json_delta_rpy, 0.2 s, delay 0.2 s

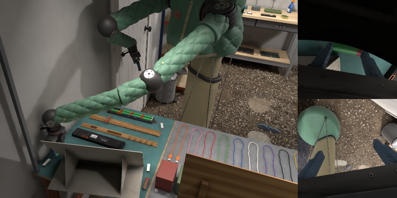R 227 -395 86, -29 0 -96, -18 -98 5, 110. L 1018 162 34, 0 0 -100, -77 -64 0, 64. Base. Camera 1153 1151 1004, -47 -68 -57, -84 53 6

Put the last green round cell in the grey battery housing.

{"right": {"position": {"x": -0.1, "y": 0.4, "z": 0.2}}, "left": {"position": {"x": -18.9, "y": -13.7, "z": 7.8}, "rotation": {"roll": 0.1, "pitch": 0.0, "yaw": 1.1}, "grip": 0.49}}
